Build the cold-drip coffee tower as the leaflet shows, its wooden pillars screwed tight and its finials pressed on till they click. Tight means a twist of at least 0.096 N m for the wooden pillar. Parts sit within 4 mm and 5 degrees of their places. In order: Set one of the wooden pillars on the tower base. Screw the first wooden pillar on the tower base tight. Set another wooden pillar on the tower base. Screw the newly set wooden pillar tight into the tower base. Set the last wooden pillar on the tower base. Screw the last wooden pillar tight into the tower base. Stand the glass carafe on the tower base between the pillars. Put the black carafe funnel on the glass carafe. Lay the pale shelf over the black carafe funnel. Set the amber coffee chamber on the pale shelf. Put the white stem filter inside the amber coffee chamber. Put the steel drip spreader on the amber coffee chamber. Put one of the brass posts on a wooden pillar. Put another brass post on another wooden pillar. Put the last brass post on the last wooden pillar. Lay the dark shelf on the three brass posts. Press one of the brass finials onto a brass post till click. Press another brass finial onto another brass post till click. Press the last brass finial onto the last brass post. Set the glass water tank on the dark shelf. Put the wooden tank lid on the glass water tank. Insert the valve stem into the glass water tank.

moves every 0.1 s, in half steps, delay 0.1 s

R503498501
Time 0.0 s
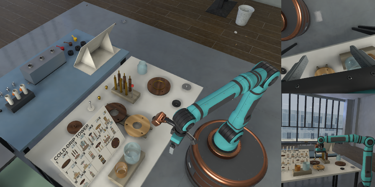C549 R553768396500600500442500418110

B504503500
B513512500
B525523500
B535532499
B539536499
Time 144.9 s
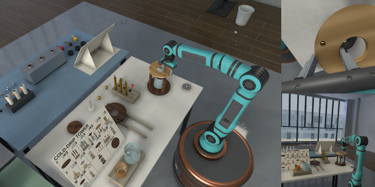C549 R555786553500600501426500567058

R502510499
R501510497
R501510497
R501510497
R502510499
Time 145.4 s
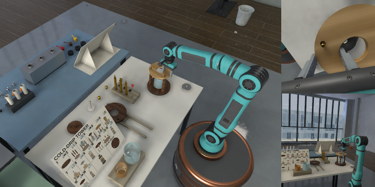C549 R555789553500600500426500567058

R502510499
R502510499
hold
R502496499
hold
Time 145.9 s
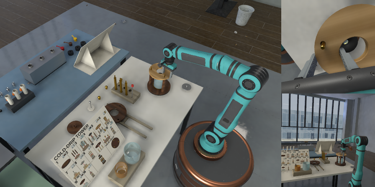C549 R555791553500600501426500567058

hold
hold
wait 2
R501498497500500500514
hold
hold
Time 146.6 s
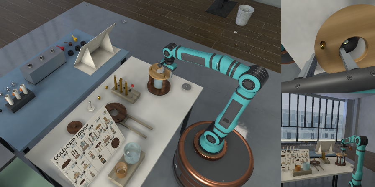C549 R555791552500600500426500567072

hold
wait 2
R498474494
R492452481
R479442447
R465452413502500499518
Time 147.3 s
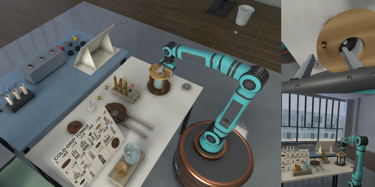C549 R553785549501600500426500567072

R453468387
R447482379500500500500
R445492376
R447498375
R447502375
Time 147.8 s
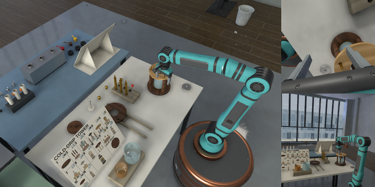C549 R542781524501600502426500567090

R447506375
R447508375
R447510375
R447510375
R445510376
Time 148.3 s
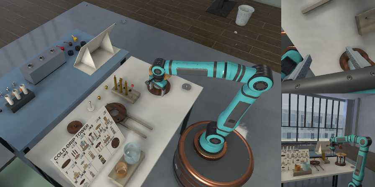C549 R530783497501600502426500567090

R445510376497500502500
R447508375
R447508375
R447510375
R447510375
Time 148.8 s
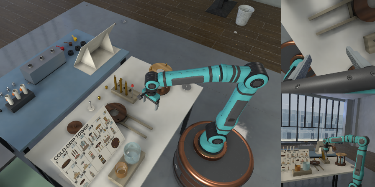C549 R518785469500600501426499567090

R445510376
R446508377
R446510377
R448510376
R447510375
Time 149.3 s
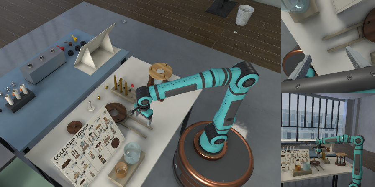C549 R506787442500600501426499567090

R447510375
R445508376
R446510377
R446510377
R446512377
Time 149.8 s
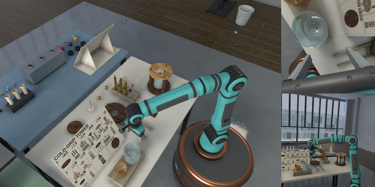C549 R494790415501600501426500567090

R446512377
R446516377
R447518379
R453520387
R457522401
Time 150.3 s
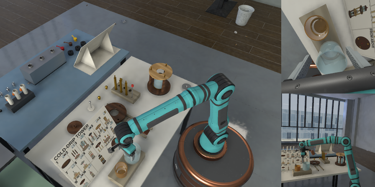C549 R482793389501600501426500567090

R470522429
R480522455
R493514478
hold
hold
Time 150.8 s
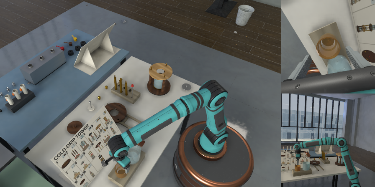C549 R477798378500600501426500567090

hold
hold
hold
hold
R504496502
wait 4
R503518501
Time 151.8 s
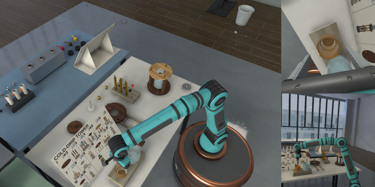C549 R478798379500600501426500567090

R502538503
R502552503
R501552502
R503542501
R503532501
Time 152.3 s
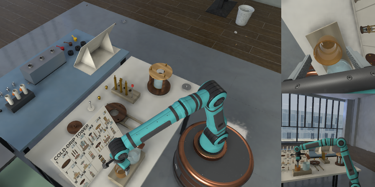C549 R477808379500600500426500567090

R503522501
R503516501
hold
hold
R503498501
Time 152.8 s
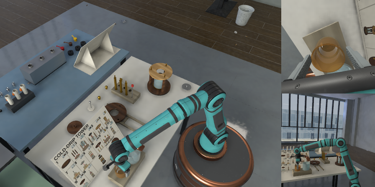C549 R477812379500600500426500567090

R503498501498500501471
hold
hold
hold
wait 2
R503472501
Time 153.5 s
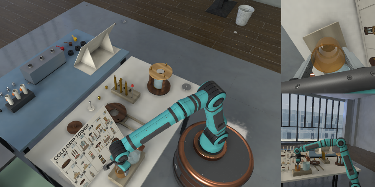C549 R478812379500600500426500567073

R503446501
R503420501
R503408501
R502396503
R505382508
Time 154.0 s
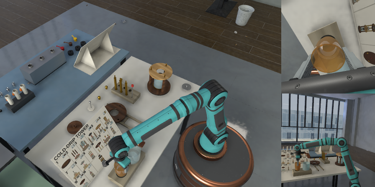C549 R478796379500600500426500567073

R512376526
R521378546
R529398574
R536420599
R542448616
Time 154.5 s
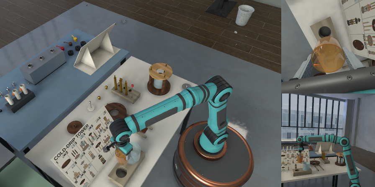C549 R482773391500600499426500567073

R546468622
R549480626
R548486629
R548486629503500501500
R548486629
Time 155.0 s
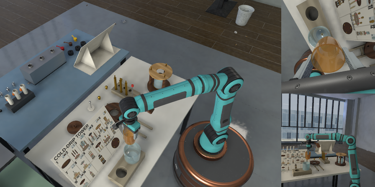C549 R491768418500600499426500567073

R548486629
R548486629
R548488629
R548486629
R548488629
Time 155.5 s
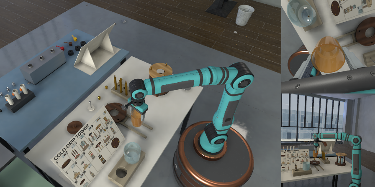C549 R502766446500600499426500567073

R548486629
R548488629
R549486630
R549488630
R548486629
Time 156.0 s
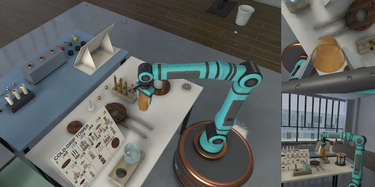C549 R512764474500600499426500567073

R548486629
R548488629
R549488630
R548488629
R546486630
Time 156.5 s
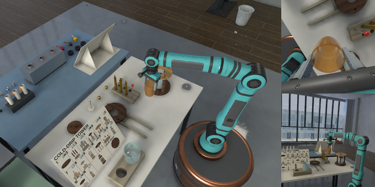C549 R522761503499600499426500567073

R546486630
R546486630
R548488629
R546488630
R546488630
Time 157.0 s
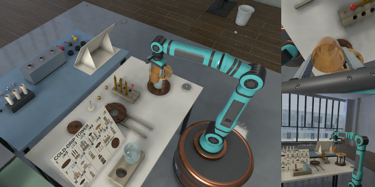C549 R532759531499600499426500567073

R548490631
R548494629
R544502619
R536510603
R525520572
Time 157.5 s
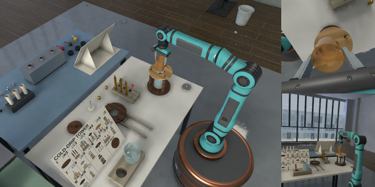C549 R542759557499600499426500567073

R515524541
R506520517
hold
hold
hold
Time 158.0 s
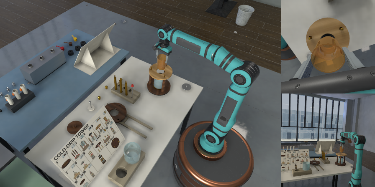C549 R543763563500600500426500567073

hold
hold
R501496497
R499498496
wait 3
R501514497
R502530496
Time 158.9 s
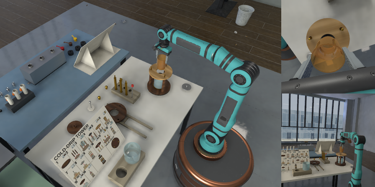C549 R543763563500600500426500567073

R503546498
R503550498
R502552499
R502550499
R502540499
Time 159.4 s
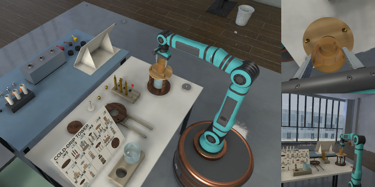C549 R543775563499600500426500567073

R502528499
R501518497
R501512497
hold
R502500499
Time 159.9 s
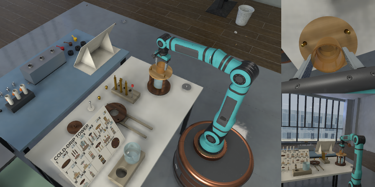C549 R543780562500600500426500567073

hold
hold
R502498499500500500516
hold
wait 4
R501472497
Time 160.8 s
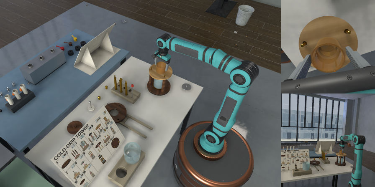C549 R543780562500600500426500567089

R495446496
R472426487
R442428473500500500460
R412454460500500500460
R393482450500500500460
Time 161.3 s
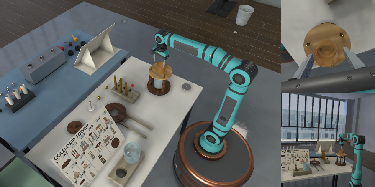C549 R535767559500600500426500567055

R384508447500500500473
R380520444
R378526446
R381528446
R381526446
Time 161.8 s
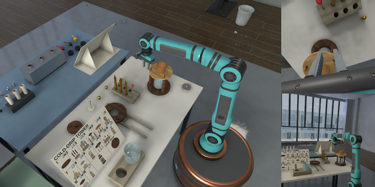C549 R509771547500600501426500567028

R381528446
R381526446
R381528446
R381526446
R381526446
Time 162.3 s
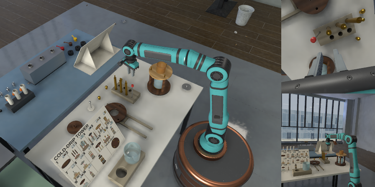C549 R482777536501600501426500567028

R381526446
R382526448
R382526448
R382526448
R382526448
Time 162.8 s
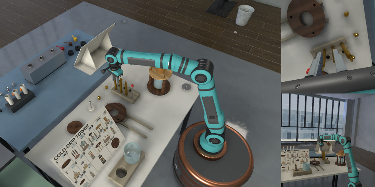C549 R456784524501600501426500567028

R382526448
R382526448
R385528448
R385532448
R391540450
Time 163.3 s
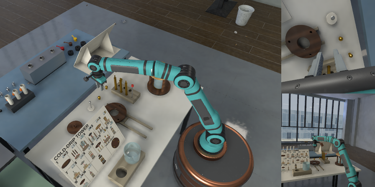C549 R430790512501600501426500567028

R405550457
R425558465
R454552480
R476540489
R493522497
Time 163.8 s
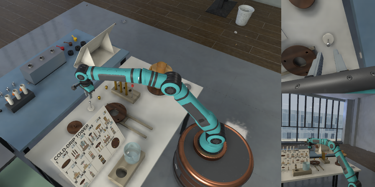C549 R414802506500600501426500567028

R502508499
hold
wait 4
R504496502
hold
hold
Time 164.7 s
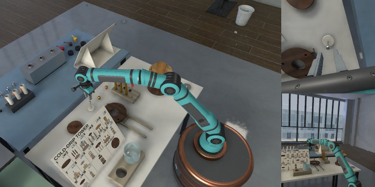C549 R414803505500600500426500567028

hold
R503516501
R504534502
R504550502
R504550502
